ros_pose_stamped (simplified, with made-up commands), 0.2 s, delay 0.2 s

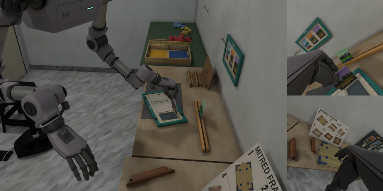R 311 -309 272, 0 0 -100, 100 0 0, 96, tips 15 -12 123, 26 105 124, 5 106 125, -16 106 122, -40 102 103. L 310 399 136, 19 20 -96, -72 -64 -28, 0, tips 15 -40 124, 21 -54 125, 5 -53 125, -12 -43 56, -28 -40 51. Base. Camera 756 -658 849, -44 73 -53, 86 52 0
right_pose: {position: {x: 0.3112, y: -0.3087, z: 0.2717}, orientation: {x: -0.707, y: -0.707, z: 0.000, w: 0.000}}
right_gripper: {position: 0.0960}
right_thumb: {thumb_x: 0.0150, thumb_y: -0.0121, thumb_z: 0.1231}
right_index: {index_x: 0.0259, index_y: 0.1054, index_z: 0.1244}
right_middle: {middle_x: 0.0050, middle_y: 0.1063, middle_z: 0.1253}
right_ring: {ring_x: -0.0161, ring_y: 0.1062, ring_z: 0.1217}
right_little: {little_x: -0.0397, little_y: 0.1020, little_z: 0.1032}
left_pose: {position: {x: 0.3102, y: 0.3986, z: 0.1359}, orientation: {x: -0.904, y: 0.404, z: -0.047, w: 0.132}}
left_gripper: {position: 0.0000}
left_thumb: {thumb_x: 0.0150, thumb_y: -0.0397, thumb_z: 0.1239}
left_index: {index_x: 0.0210, index_y: -0.0539, index_z: 0.1252}
left_middle: {middle_x: 0.0050, middle_y: -0.0530, middle_z: 0.1251}
left_ring: {ring_x: -0.0118, ring_y: -0.0430, ring_z: 0.0560}
left_little: {little_x: -0.0277, little_y: -0.0399, little_z: 0.0512}
base: {forward: 0.0000, left: 0.0000, turn_left: 0.000}

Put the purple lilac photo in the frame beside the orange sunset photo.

left_pose: {position: {x: 0.3222, y: 0.3983, z: 0.1254}, orientation: {x: -0.901, y: 0.408, z: -0.011, w: 0.146}}
left_thumb: {thumb_x: 0.0166, thumb_y: -0.0535, thumb_z: 0.1188}
left_index: {index_x: 0.0205, index_y: -0.0475, index_z: 0.1227}
left_middle: {middle_x: 0.0050, middle_y: -0.0476, middle_z: 0.1222}
left_ring: {ring_x: -0.0117, ring_y: -0.0430, ring_z: 0.0560}
left_little: {little_x: -0.0275, little_y: -0.0400, little_z: 0.0512}
base: {forward: 0.0000, left: -0.0001, turn_left: 0.000}
